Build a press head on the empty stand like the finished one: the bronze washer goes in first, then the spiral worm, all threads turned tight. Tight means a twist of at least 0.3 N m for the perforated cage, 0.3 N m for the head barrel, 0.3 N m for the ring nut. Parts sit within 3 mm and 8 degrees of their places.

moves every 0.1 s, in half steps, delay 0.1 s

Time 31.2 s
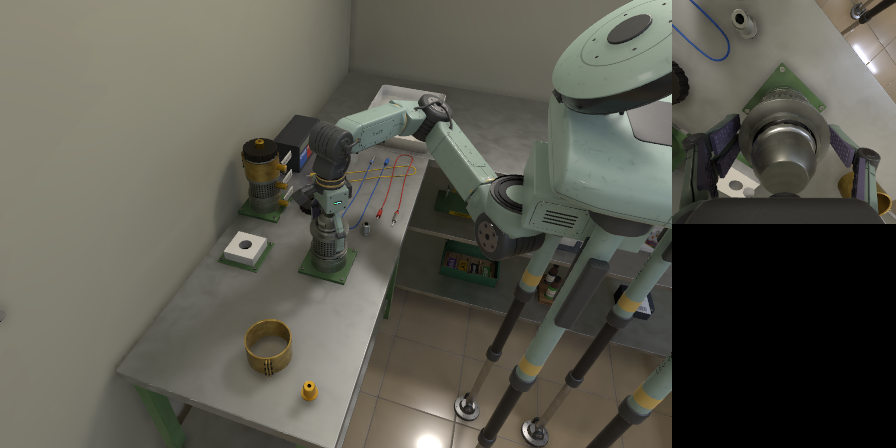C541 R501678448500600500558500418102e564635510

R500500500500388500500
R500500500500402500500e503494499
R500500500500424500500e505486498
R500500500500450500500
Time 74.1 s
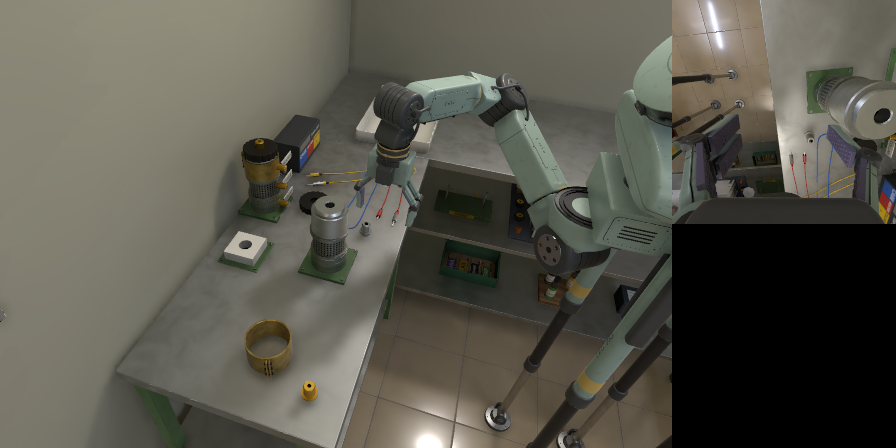C541 R531651437500600500406500535108e597614492

R457494438500414500500
R445506423500396500500e397536460
R439516420500390500500e395542452
R438526422500388500500e403544447
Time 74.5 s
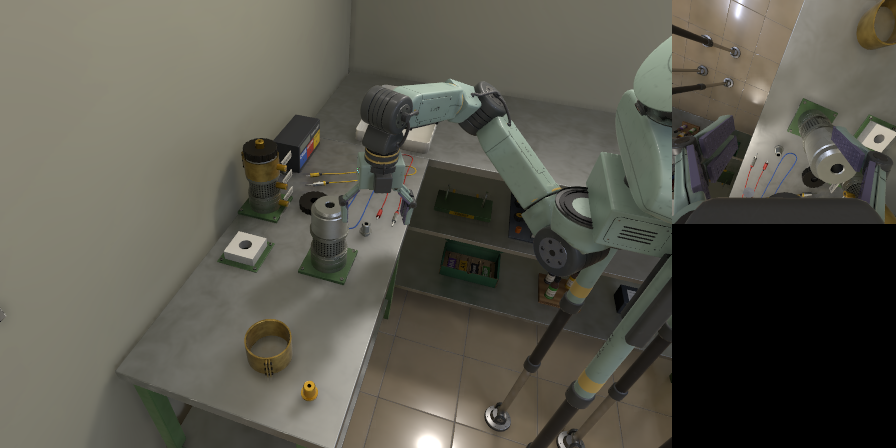C541 R521651424500600500404500473113e578621484

R438532427499388502500e412544443
R437538430499388502500e426538443
R436542432499386502500e440522441
R434546436501388503500e447520440
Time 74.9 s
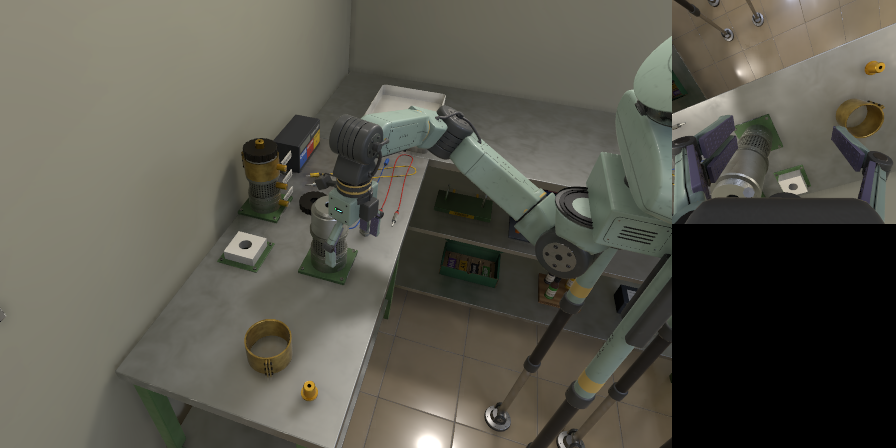C541 R508657409501600500453500412113e561628471

R432548439499388502500e448526438
R432552444499388502500e456518440
R431554445499388502500e463520441
R429554449498388504500
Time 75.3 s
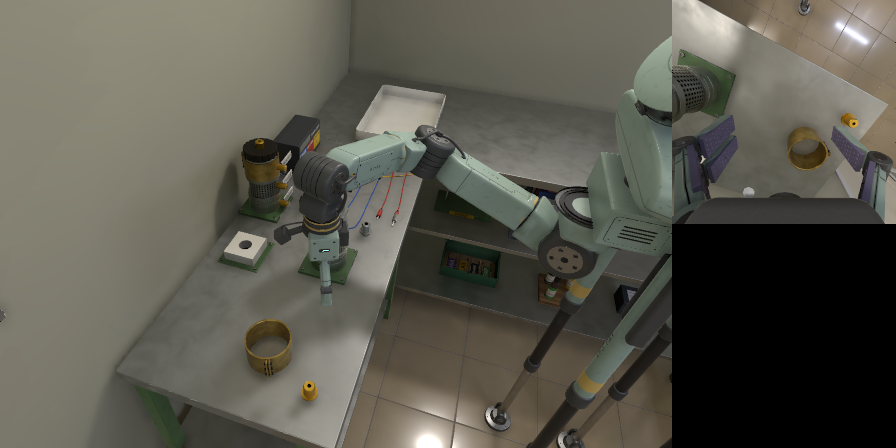C541 R496666397501600500522500402113e553632461

R429556451499388502500
R427558454499388502500
R431554459499394502500
R442544469499412502500
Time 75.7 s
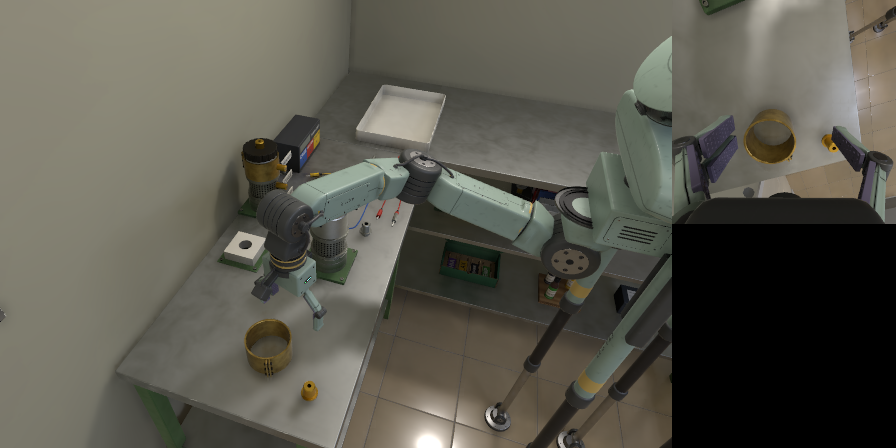C541 R480679386501600500590499457113e544640442

R457532478499436502500
R471520487498458504500
R482512496500476504500
R489506499501488503500
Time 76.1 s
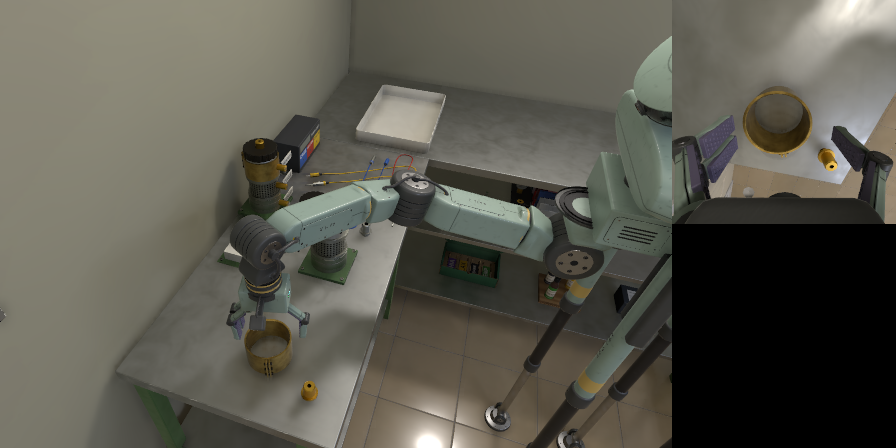C541 R472685381501600500600499496113e542643435

R494502499
R498500499500498500500
R500500500
hold
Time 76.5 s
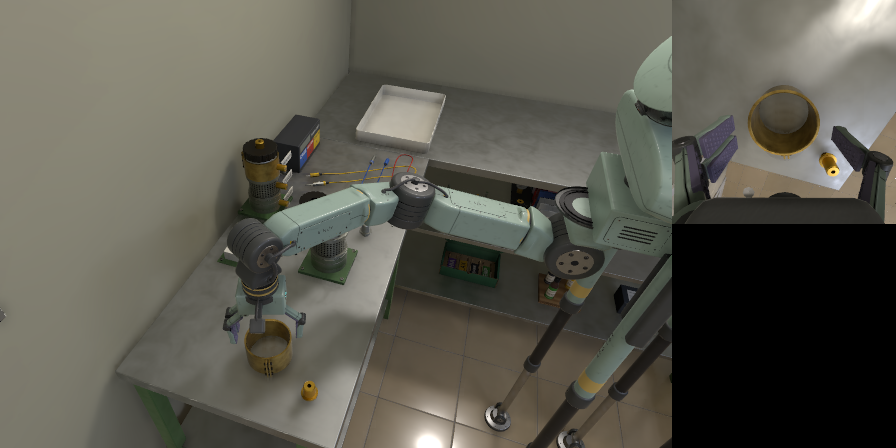C541 R471686381500600501600500502113e541643434

hold
hold
hold
R498500499
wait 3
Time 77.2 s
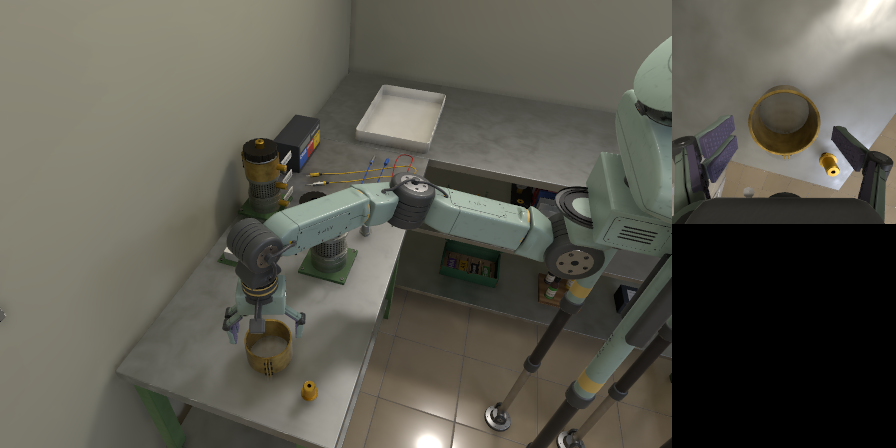C541 R471686381500600501600500502113e541643434

R499516502
R499532502
R499544502
R499544502
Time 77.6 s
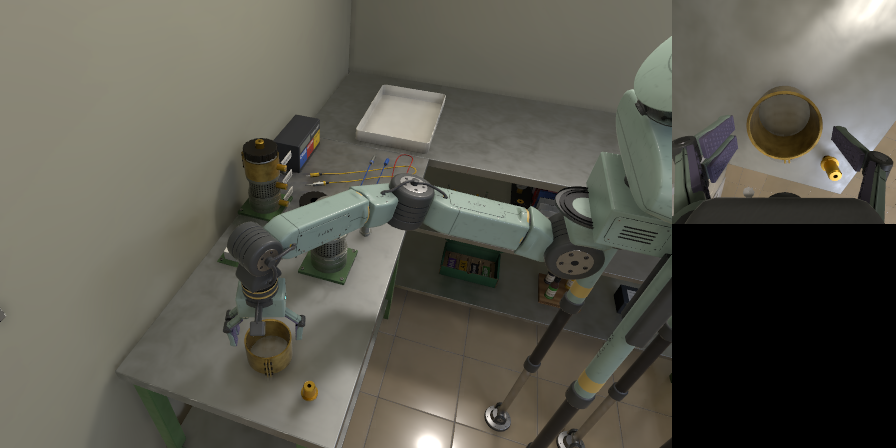C541 R471689381500600501600500502113e541645435

R499534502
R499520502500500500460
R500508500500500500460
R500506500500500500460
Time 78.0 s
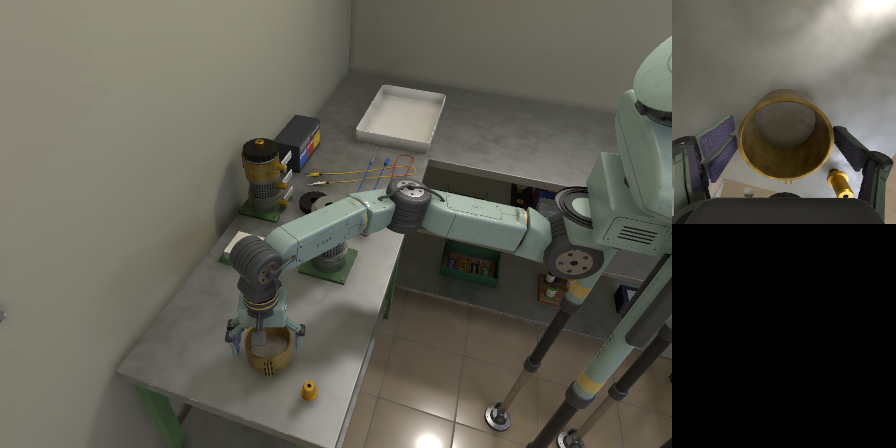C541 R470696381500600501600500502112e541648436

R500504500500500500460
R500502500500500500460
R500500500499500502460
R500500500499500502490
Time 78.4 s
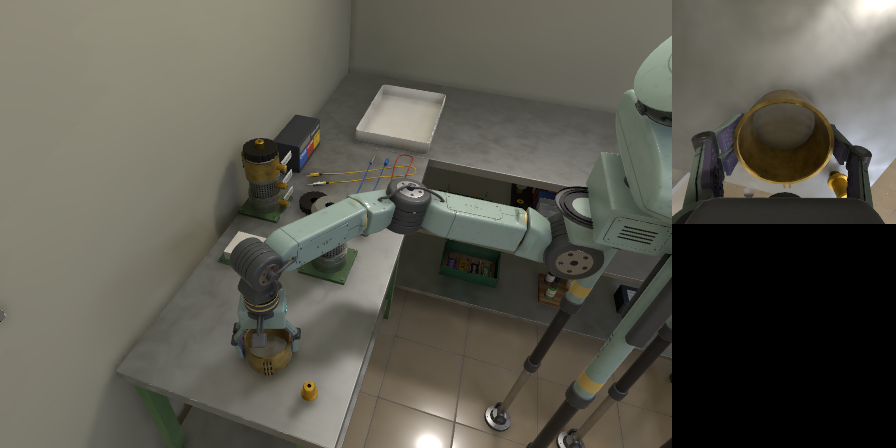C541 R471697381500600501600500502094e541648436

R500500500500500500490
R500500500500500500490
hold
hold
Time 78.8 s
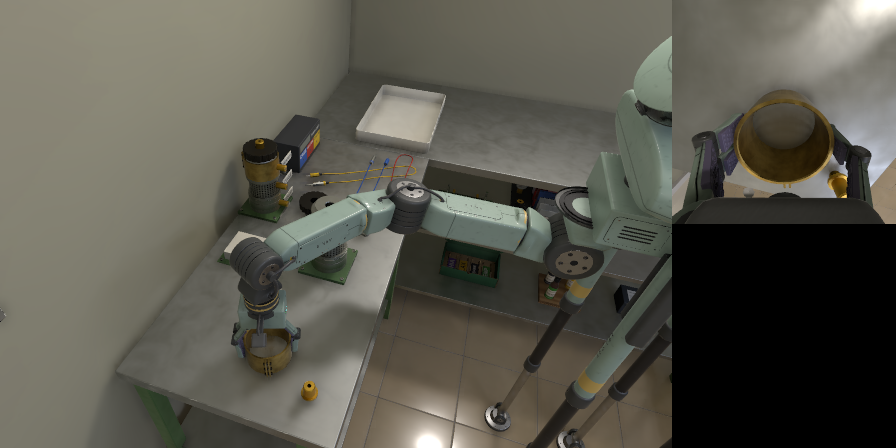C541 R471697381500600501600500502093e541648436

R503482504500506500500
R505462512500514500500
R512430529500534500500
R521410544500552500500
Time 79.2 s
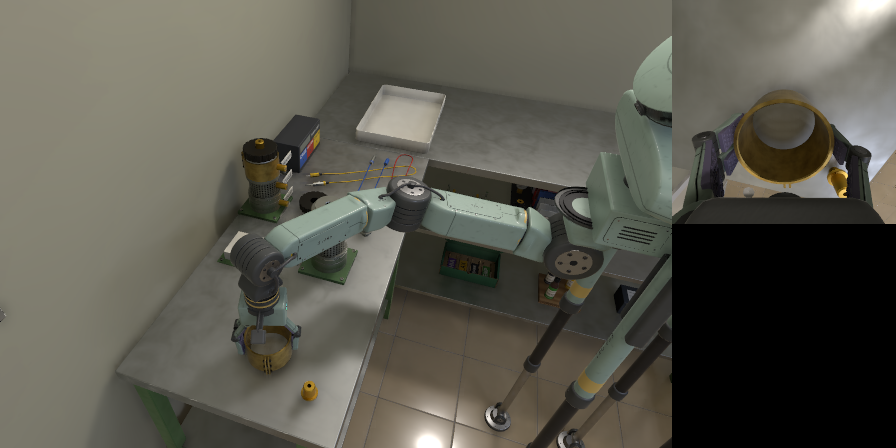C541 R471692383500600501600500495093e542645439

R526402555500564500500
R529404559500568500500
R531404563500570500500
R532402565500570500500
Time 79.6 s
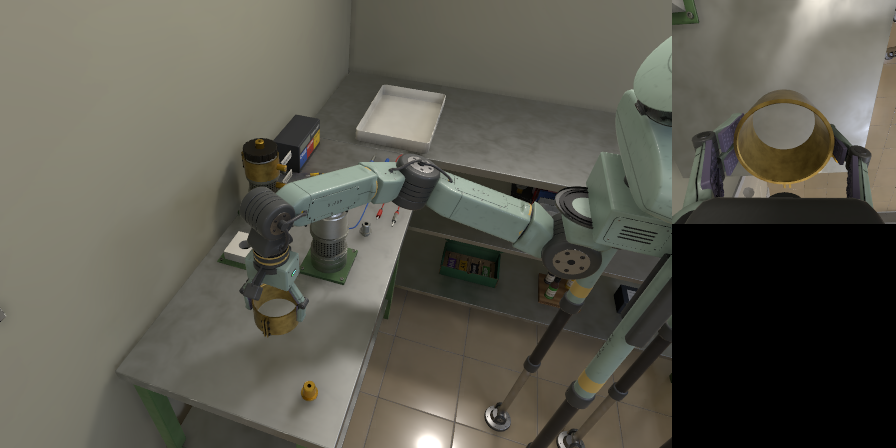C541 R477673394499600500587501451093e547634448

R533406568498570499500
R532410570498570499500
R536414576501570498500
R537424581501568498500
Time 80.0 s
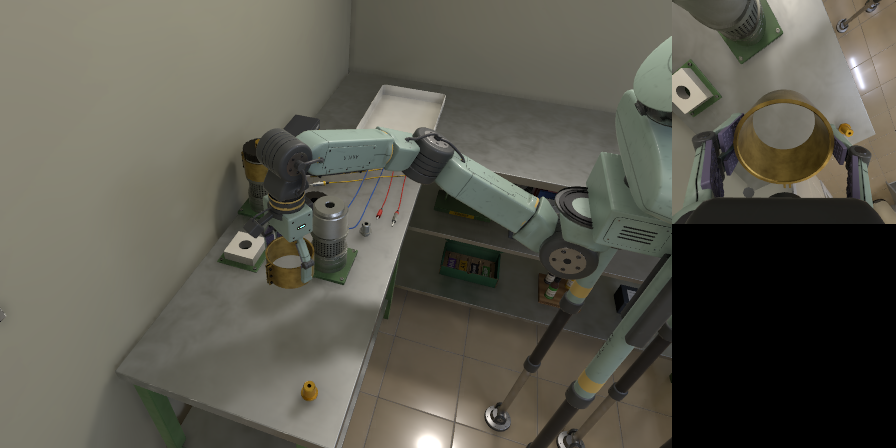C541 R484654408499600500552500415093e555624457

R541440588500568500500e544474556
R544460596500568500500e550484565
R545486601500568500500
R547506602501568498500
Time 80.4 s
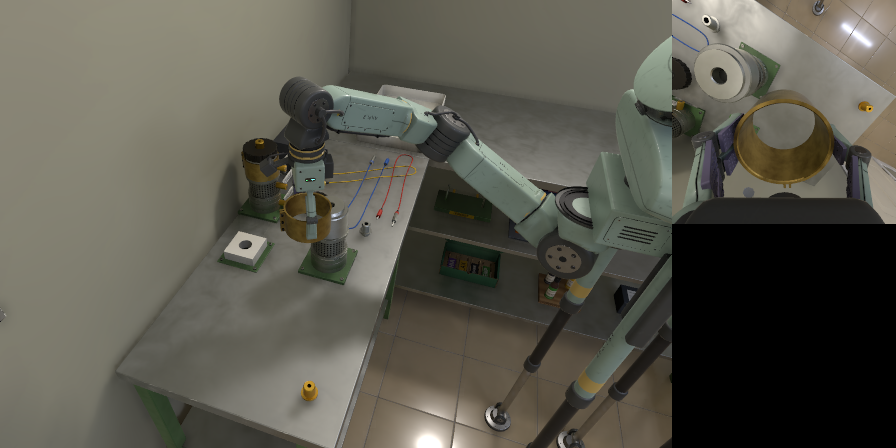C541 R492643427499600500505500400093e565620471

R541516588499558497500
R532516570501548498500
R521512544500530500500
R512506526500518500500
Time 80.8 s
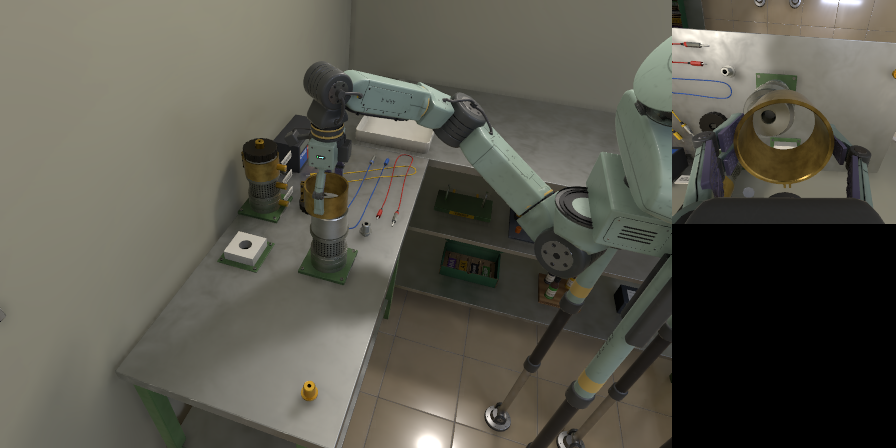C541 R500646444500600500467500406093e576620482

R505502512500508500500
R502500505
R501498503
R499498502500500500500
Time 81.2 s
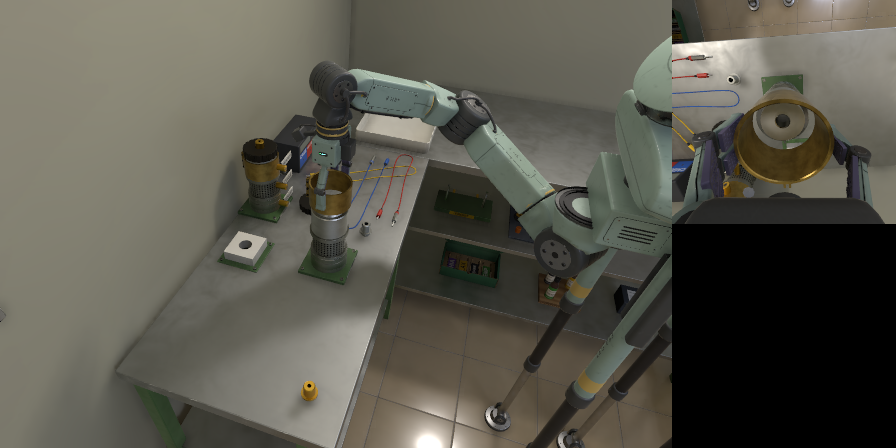C541 R501647447500600500461500408093e577621483

R500498500
hold
hold
hold
R500512500
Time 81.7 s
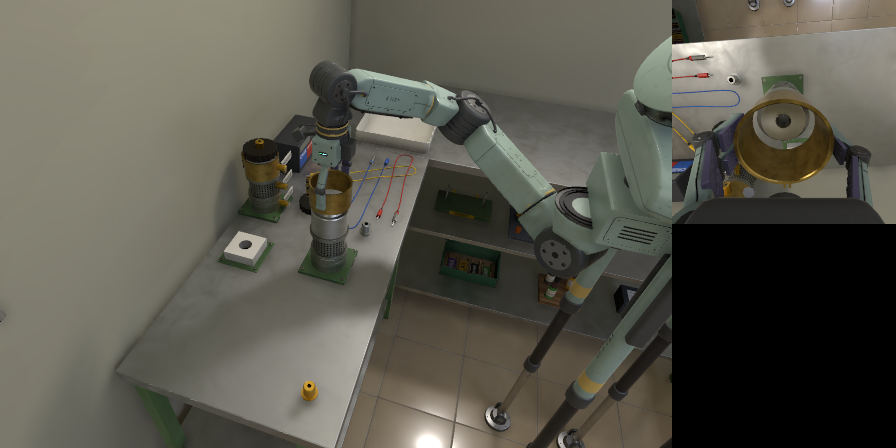C541 R501647447500600500461500408093e577621483

R499524502
R499526502
R500520500500502500500
R500520500
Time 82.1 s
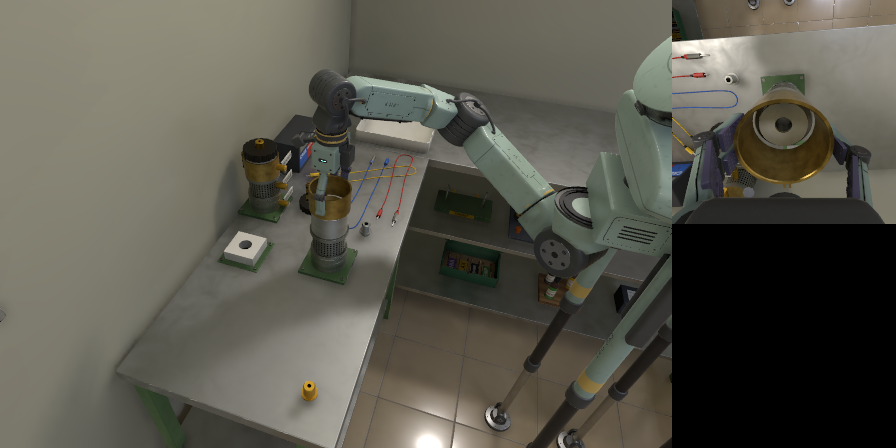C541 R501652447500600500461500408093e577622484

R500526500
R500534500
R502540501
R500542500
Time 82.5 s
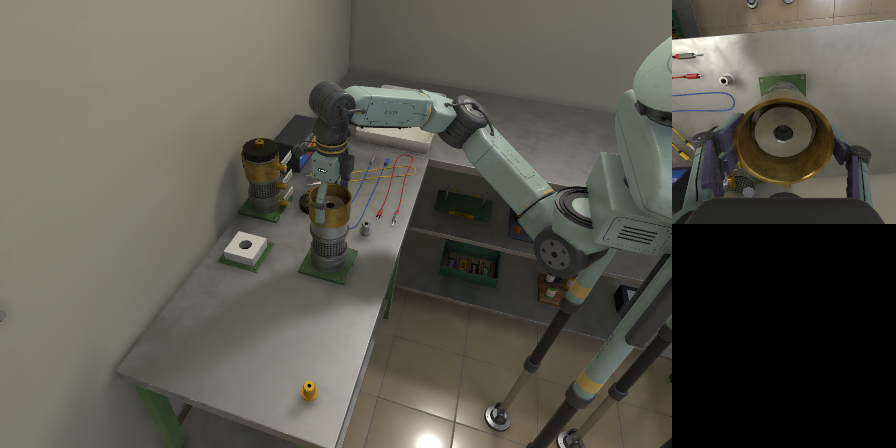C541 R501659447500600500460500408093e577626487

R500540500
R501530498
R503520499
R502508501
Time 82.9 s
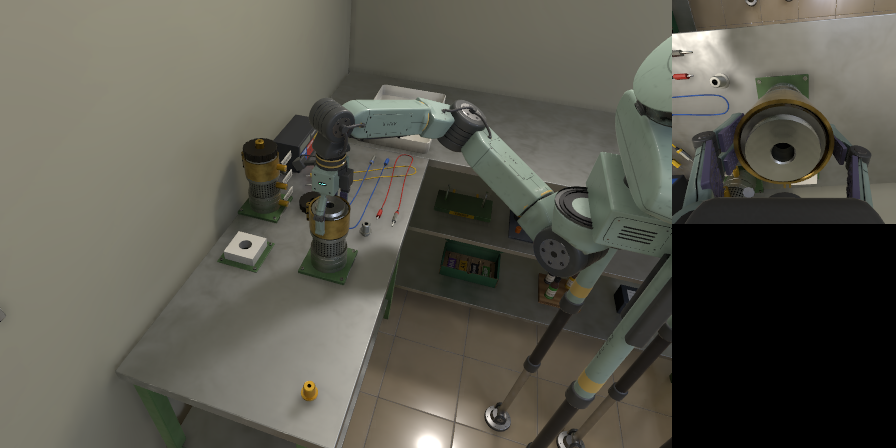C541 R501666447500600500461500408093e578629488

R500504500
hold
hold
R500500500500500500520
hold
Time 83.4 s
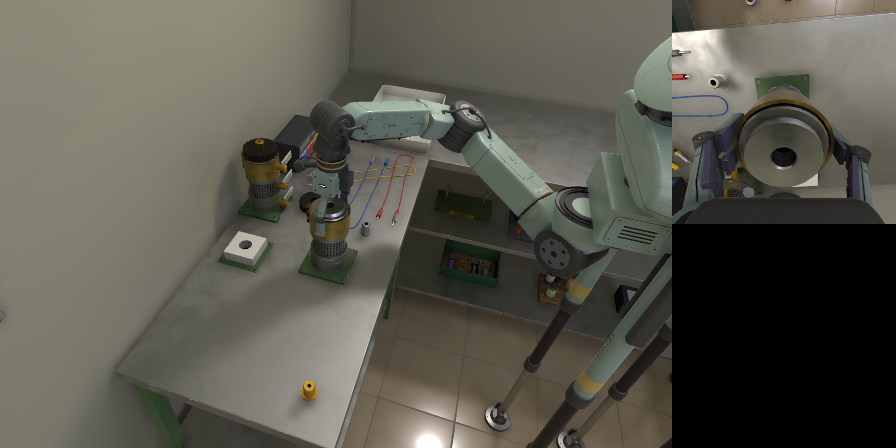C541 R501667447500600500461500408093e578630489

hold
R500498500
hold
hold
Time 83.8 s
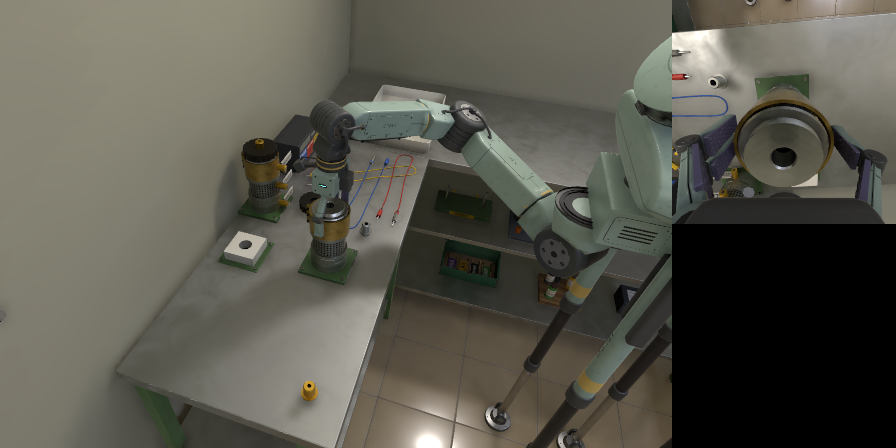C541 R501666447500600500460500408113e578629489

hold
hold
R500482500
R500458500
R500426500
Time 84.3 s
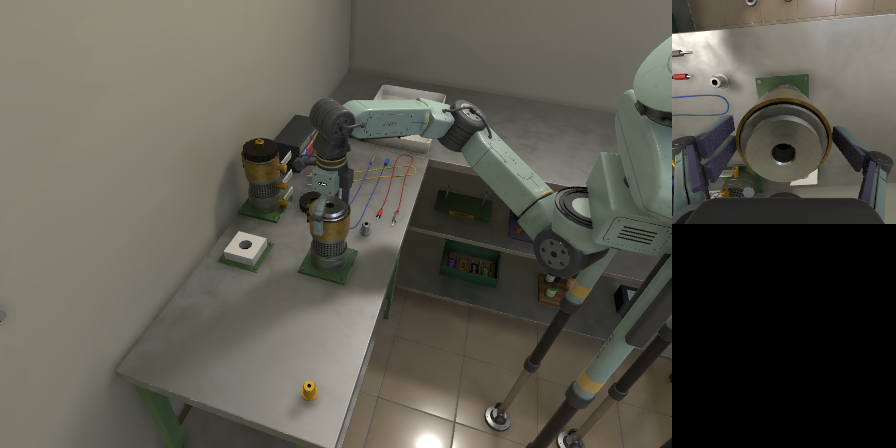C541 R501663447500600500460500408113e578628488

R501408498
R501414494
R499440484
R493466456
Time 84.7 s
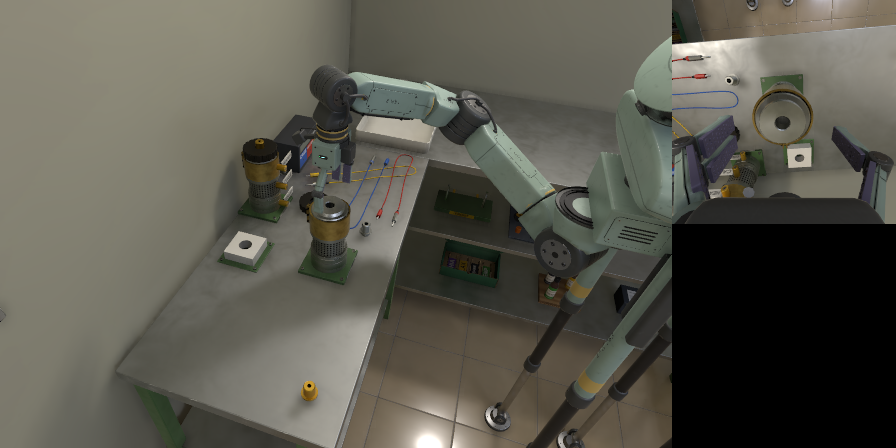C541 R501647446499600500460500408113e577621483

R490488421
R489506392
R488516382500500500460
R488528377500500500460e447508444
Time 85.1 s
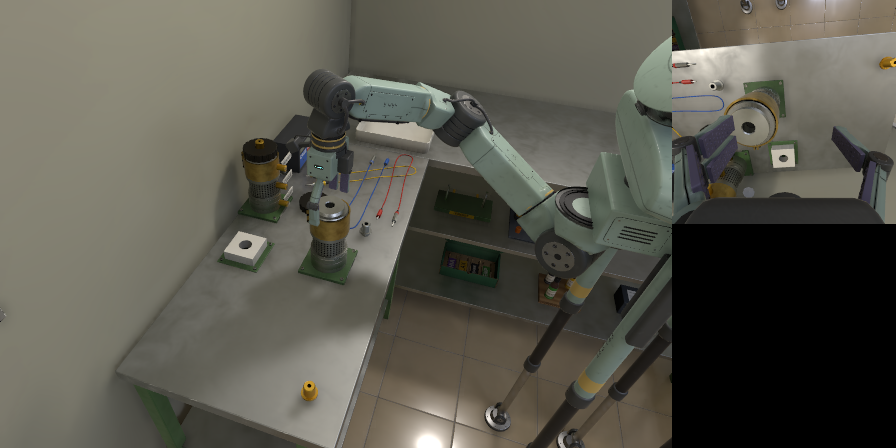C541 R499646426500600500461500408113e569617473

R488536377500500500460
R488548382500500500460
R488556386500500500460
R489564387499500502460
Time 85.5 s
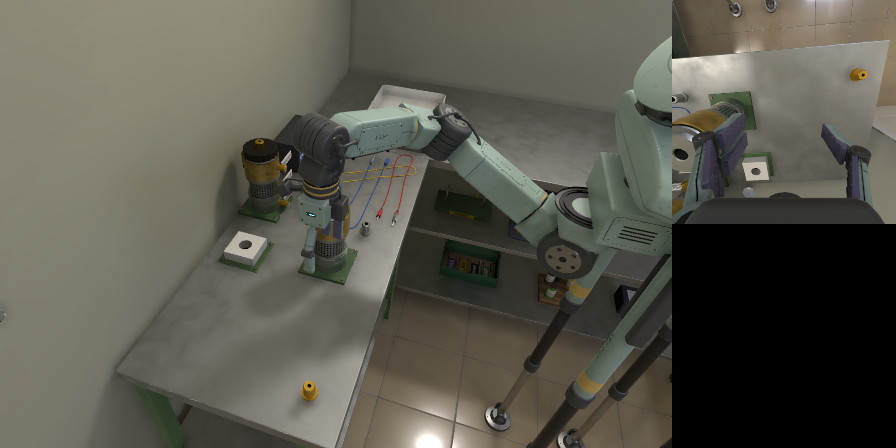C541 R496655401500600501460501408084e558620460

R489568392497500501462
R491574393
R489574396
R490572399
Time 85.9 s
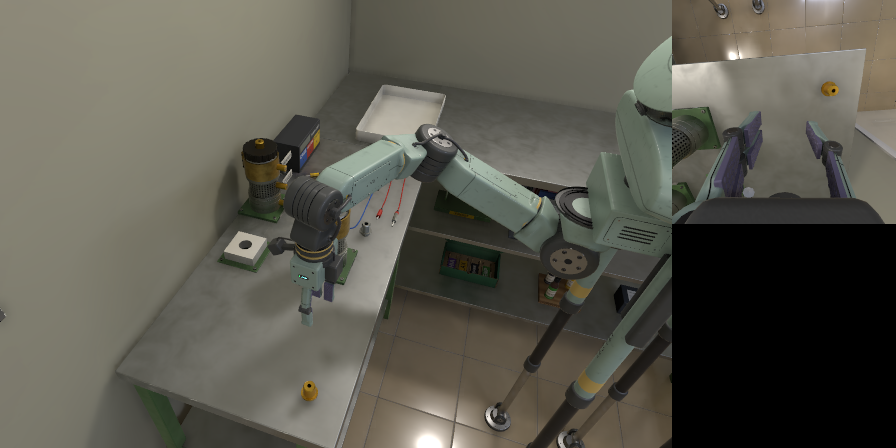C541 R495668381500600500460500408052e552625451

R491568402
R494558419
R495542439
R495526462
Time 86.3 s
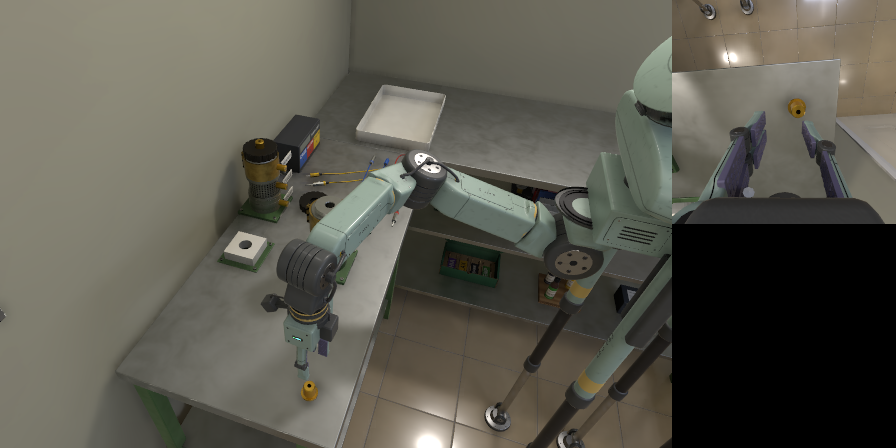C541 R493682362500600500460500408046e544632435

R498514477
R498508490
hold
R498502499
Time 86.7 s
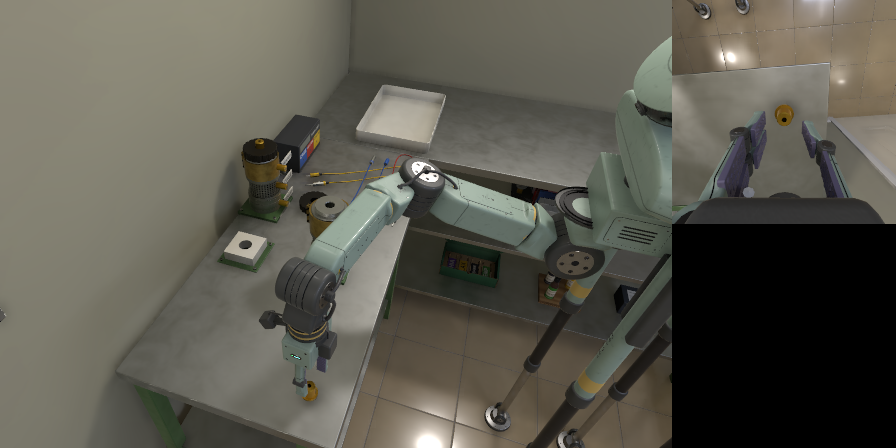C541 R492684358500600500460500408046e544633432

hold
hold
R500516500
R500532500
R500544500
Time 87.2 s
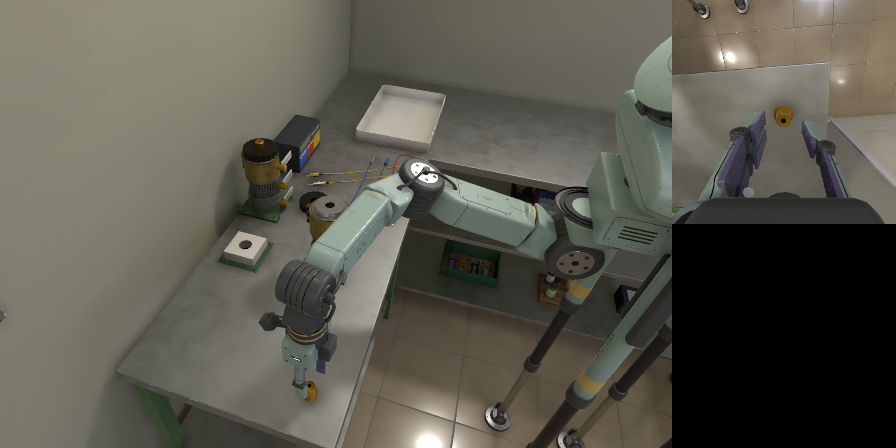C541 R492688358500600500460500408046e543635432

R500540500
R500530500
R500520500500500500460
R500510500502500501460
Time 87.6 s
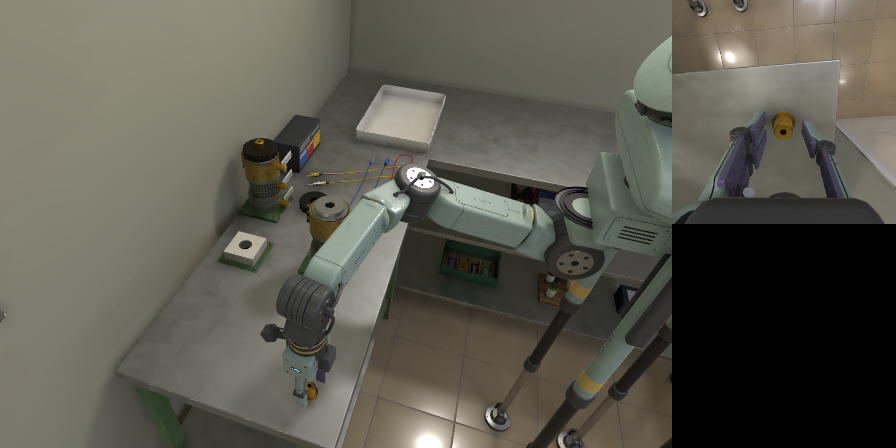C541 R492694358500600500460500408046e543637433

R500506500502500501460
R500502500500500500460
R500500500500500500465
hold
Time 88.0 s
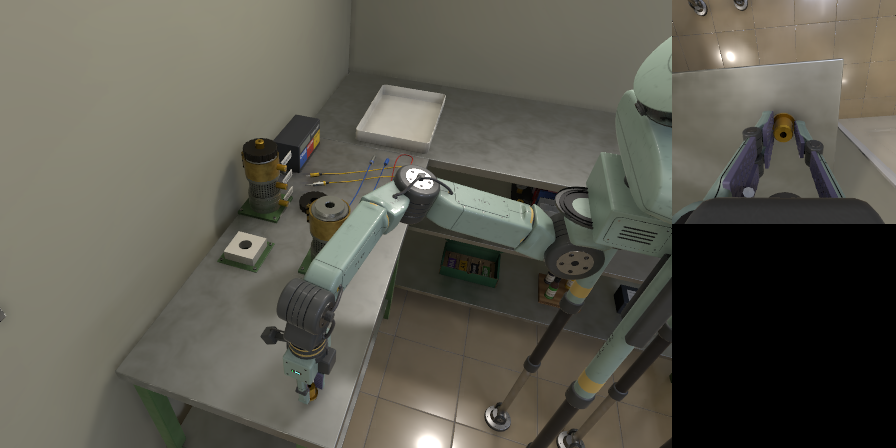C541 R492695358500600500460500408022e542638433

hold
hold
hold
R500482504
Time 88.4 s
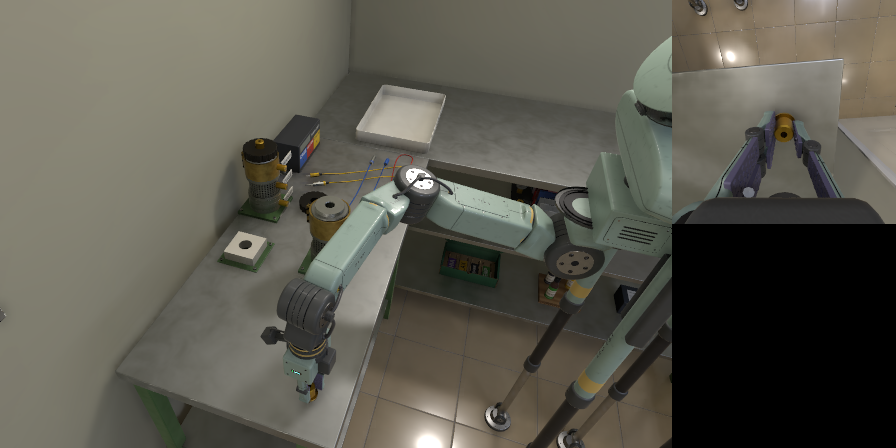C541 R492695358500600501460500408022e542638433

R501464516
R501446543
R503436569
R504430585
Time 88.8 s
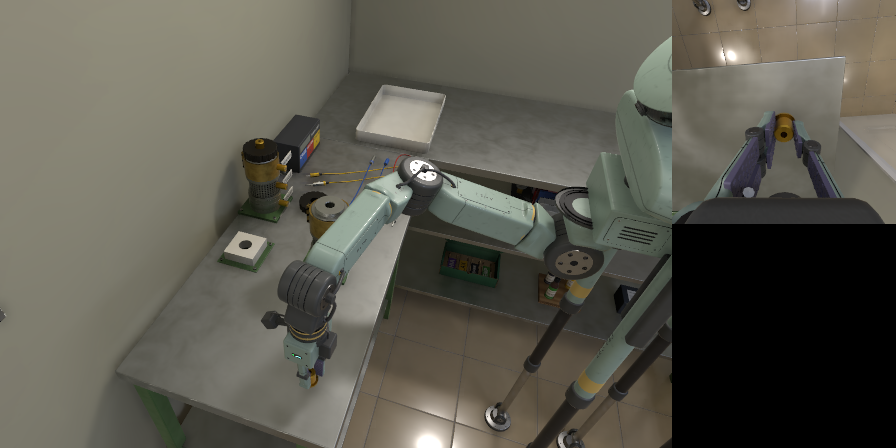C541 R492687364499600501460500408022e544635436

R505432588
R505432588
R506430590e531476558
R508430591
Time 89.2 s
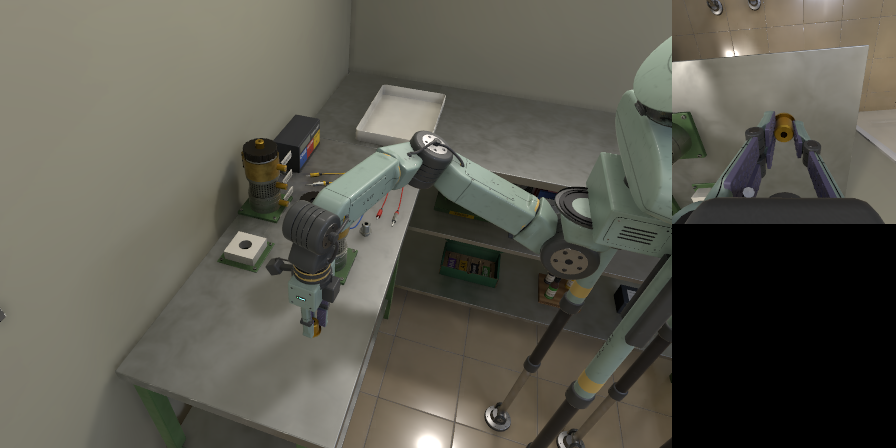C541 R494671385499600500460500408022e552626452

R508434591
R507434593
R508436591
R509438594
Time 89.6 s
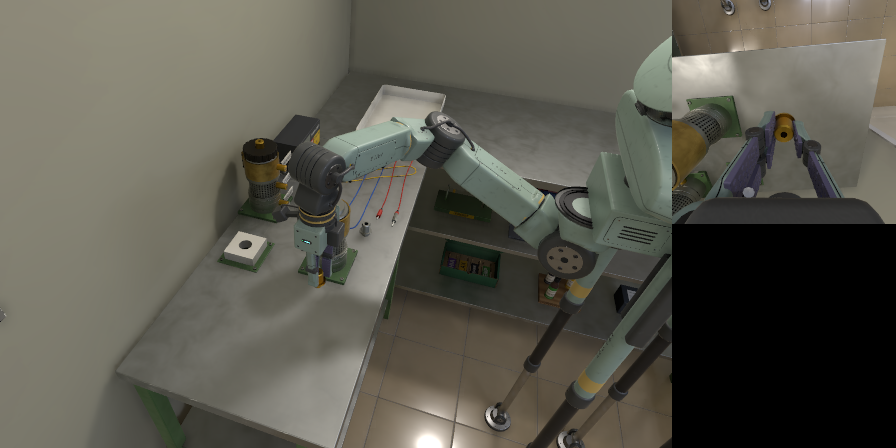C541 R496657404499600500460500408022e559621463

R510442597
R511448598
R513452603
R513464607
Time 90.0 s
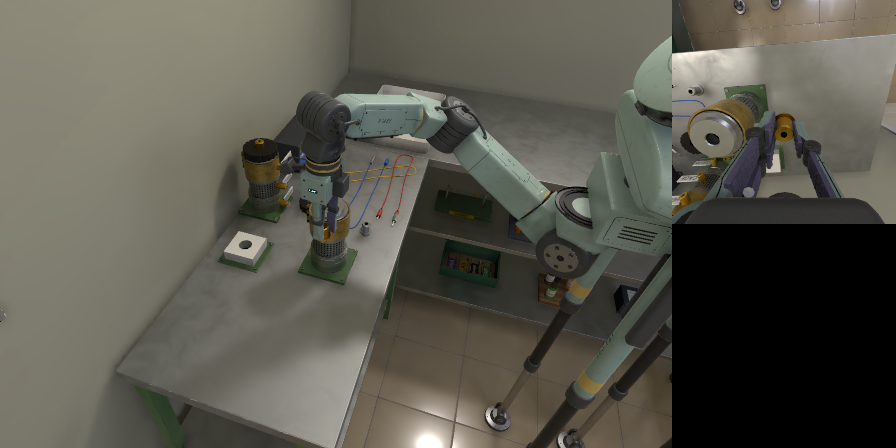C541 R498646425499600500460500408022e568617472

R513478603
R512494591
R510506570
R506510546
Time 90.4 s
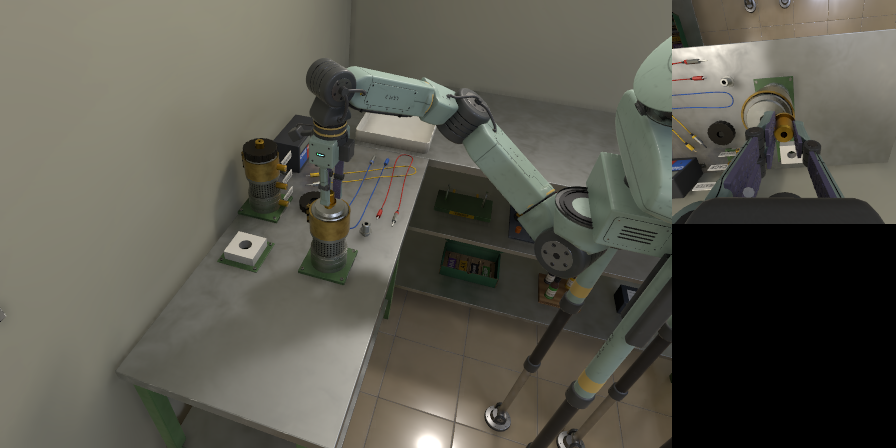C541 R501644443500600500460500408022e576618480

R503508526
R502506510
R502504505
hold
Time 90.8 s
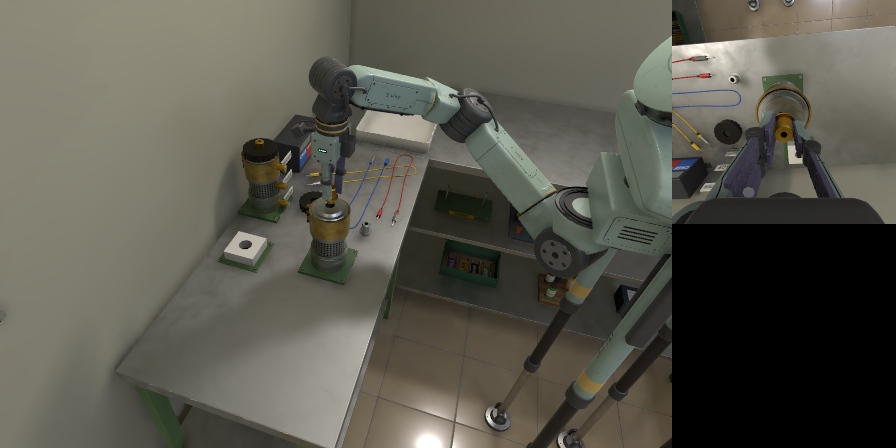C541 R501645447500600501460501408022e577619482

hold
hold
R498508499
R497516501
R499520502
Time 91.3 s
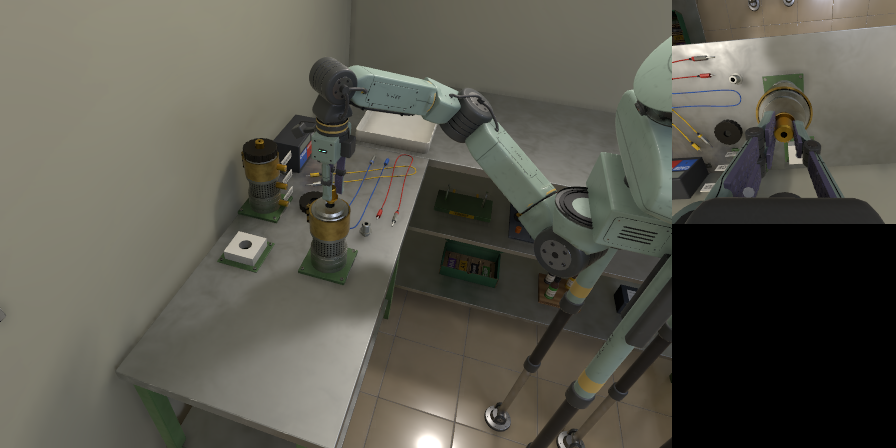C541 R501646447500600501460501408022e577619482

R499516502
R500514500
R500512500498500499500
R500510500
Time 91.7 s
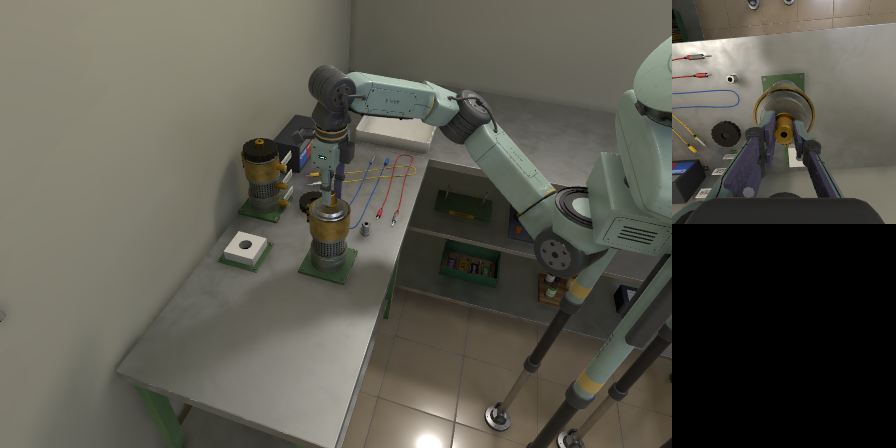C541 R501649447500600501460501408022e577620483

R500506500
hold
hold
R500500500500500500521
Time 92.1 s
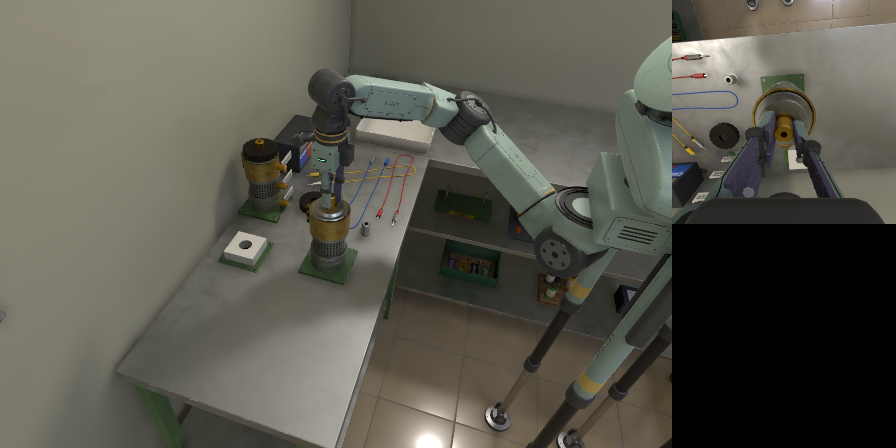C541 R501651447500600500460500408022e577621484

hold
R500498500
hold
hold
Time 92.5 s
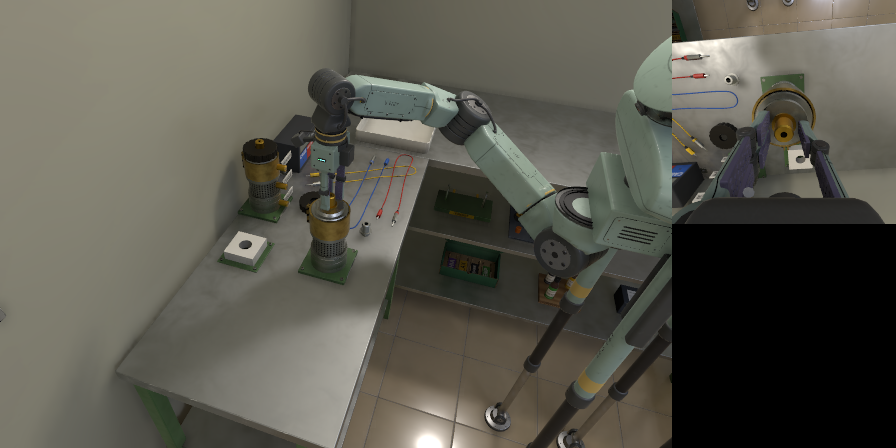C541 R501651447500600500460500408040e577621484

hold
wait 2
R502480501500514500540
R502458505500530500540
R507440521500546500540
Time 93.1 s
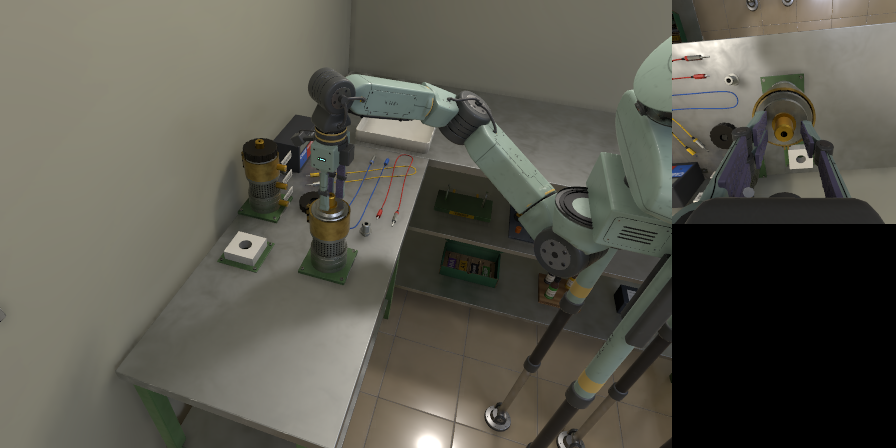C541 R501648447500600500455500411045e578619482

R512442547500558500540
R515478577500570500540e532486516
R512518600500578500540e539506533
R503560605500582500535
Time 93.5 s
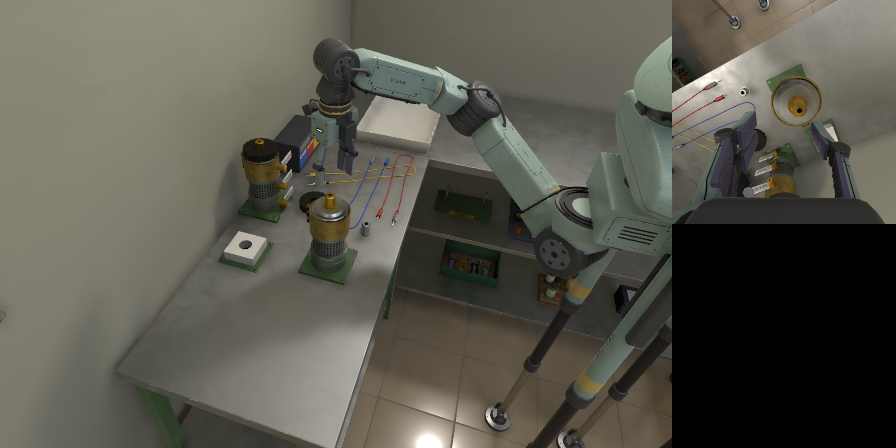C541 R504640459500600500421500439077e584615485

R496582601500586500500
R490596591501588498500
R486602587502590501500
R480602580502588501500
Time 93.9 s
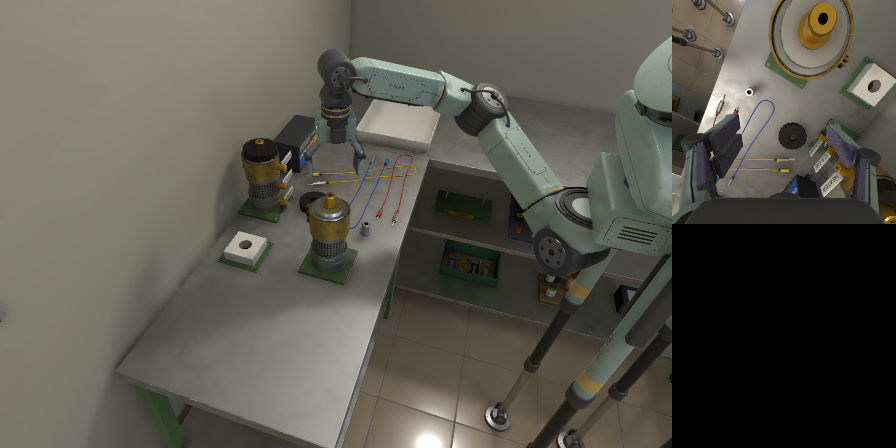C541 R503655477500600500401500488107e588620490

R476604575500586500500
R469606574500588500500
R466600568502584501500
R467582557502572501500
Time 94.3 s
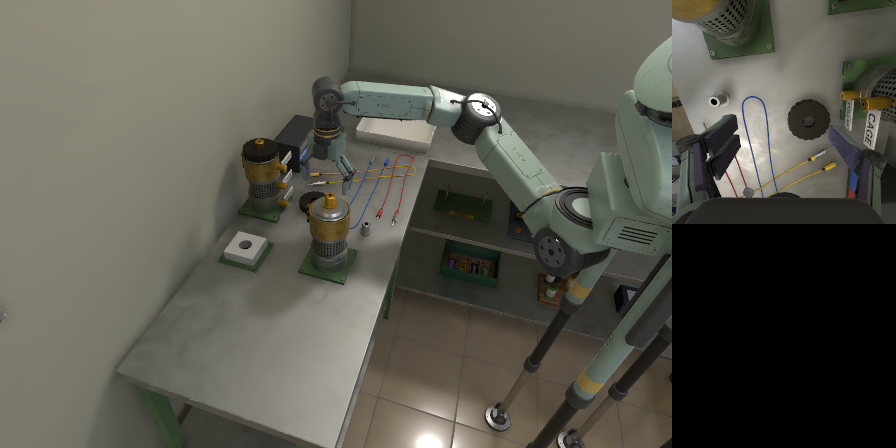C541 R497679495500600499417501556108e586630494

R469564545502556501500
R476538526502536501500
R484520514502522501500
R492508507502510501500
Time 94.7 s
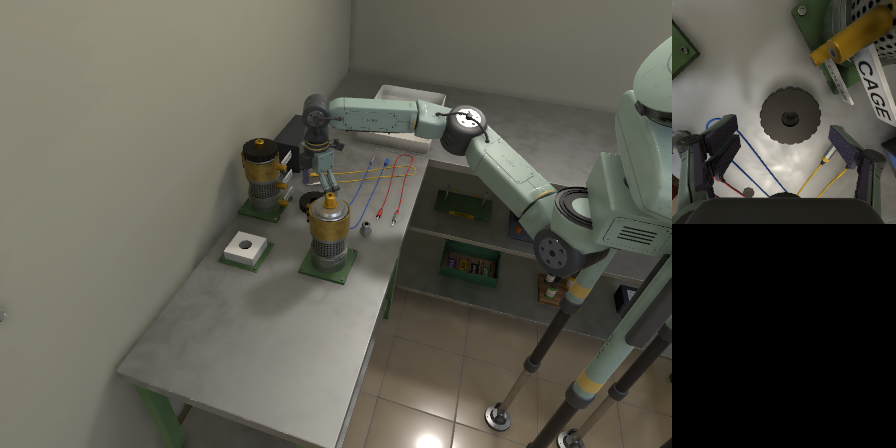C541 R492691503501600500441501581108e581635493

R496504504502504501500
hold
R500500500
hold
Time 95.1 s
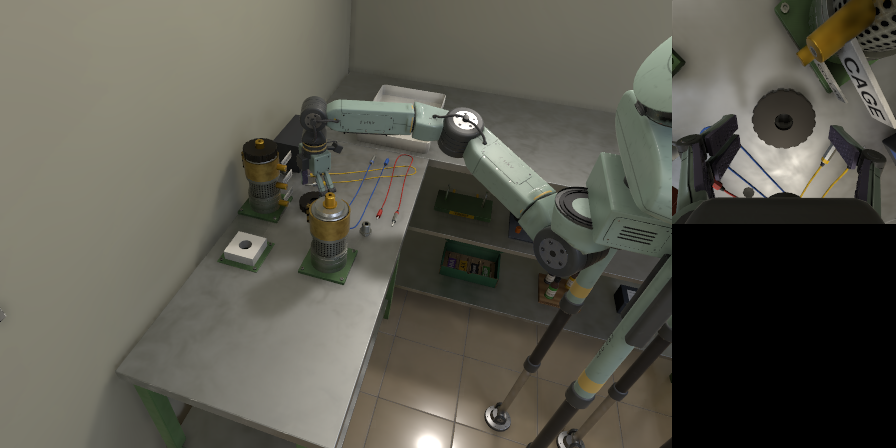C541 R491692504500600501446500584108e580636493

hold
R498512499
R498526499
R498536499
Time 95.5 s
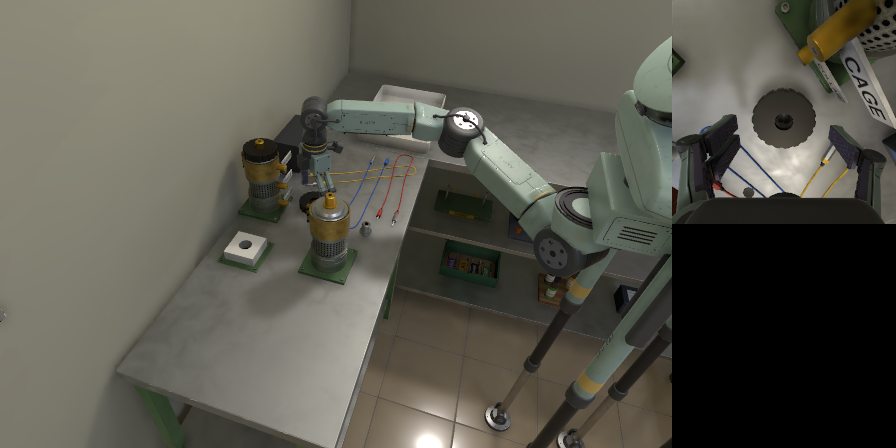C541 R491693504500600501445499584108e580636493

R498532499
R501524498
R500514500499500502460
R500508500499500502460
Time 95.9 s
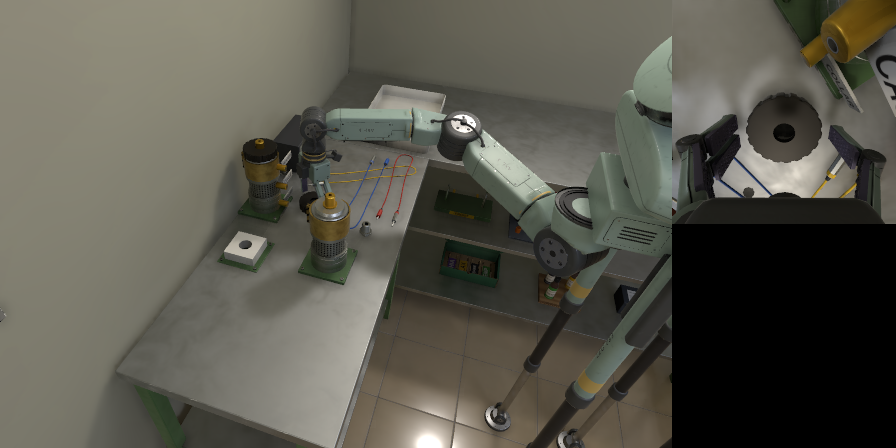C541 R490699504500600501445500584108e580639494

R500504500500500500460
R500502500500500500460
R500500500500500500460
R500500500500500500460
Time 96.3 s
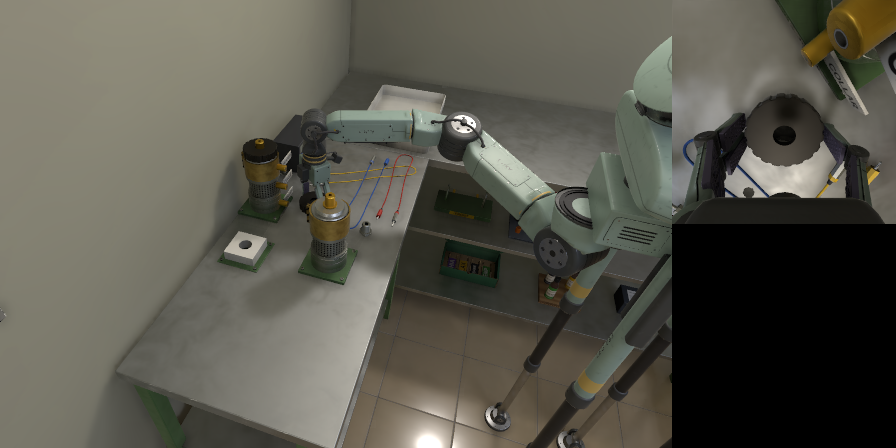C541 R490700504499600500445499584089e581639494

R500500500500500500490
R500500500500500500490
R500500500500500500490
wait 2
R503486499500494500500
